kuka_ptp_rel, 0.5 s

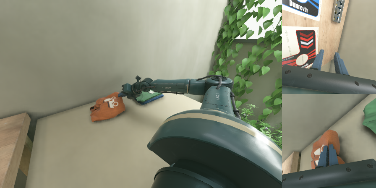R joints 69 95 -77 102 -93 22 46, 520 -497 76, 85 10 -52, -27 -76 -59, 4. L joints 135 72 -116 120 83 -53 -60, 512 263 222, 75 -26 -61, 54 -28 79, 30. Torso joints 268. Base. Head -56 28. Camera 80 -76 404, 49 -73 -47, -83 -56 0

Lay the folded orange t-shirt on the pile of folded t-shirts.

R: PTP_REL {A1 -0.86, A2 1.06, A3 -3.13, A4 -4.23, A5 16.33, A6 -3.95, A7 -16.58}
R: GRIP(0.0)
